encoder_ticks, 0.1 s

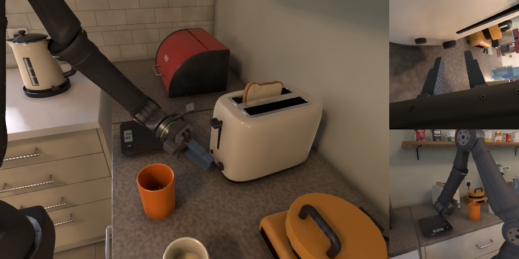R joints -29 36 110 -86 68 66, 520 41 49, 58 -74 -35, 4 -40 91, 35. Camera 368 -362 471, 23 77 -59, 96 -28 1
1718,2463,3294,1074,2823,2800,35

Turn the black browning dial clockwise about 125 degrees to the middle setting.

1727,2492,3279,1048,2842,2804,35
